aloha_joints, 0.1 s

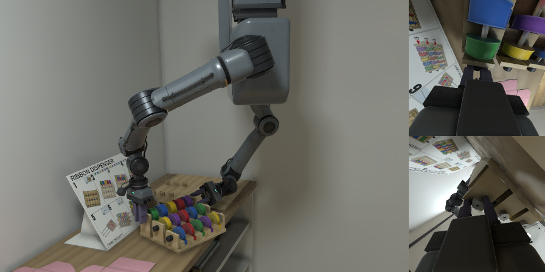R joints -30 17 0 69 -55 47 99, 228 -178 83, 72 69 0, -43 45 -79, 31. L joints 68 4 -115 70 -58 -12 21, 426 14 85, 0 0 -100, -69 72 0, 19. Torso joints 761. Base. Camera 205 1434 677, -2 -98 -20, -100 2 -3
[1.184, 0.072, -2.008, 1.223, -1.008, -0.214, 0.369, 0.20, -0.532, 0.290, -0.001, 1.212, -0.962, 0.822, 1.729, 0.33, 0.761, 0.000, 0.000, 0.000]

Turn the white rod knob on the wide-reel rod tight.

[1.184, 0.073, -2.008, 1.223, -1.007, -0.212, 0.368, 0.00, -0.549, 0.341, -0.090, 1.254, -0.812, 0.865, 1.358, 0.33, 0.761, 0.000, 0.000, 0.000]
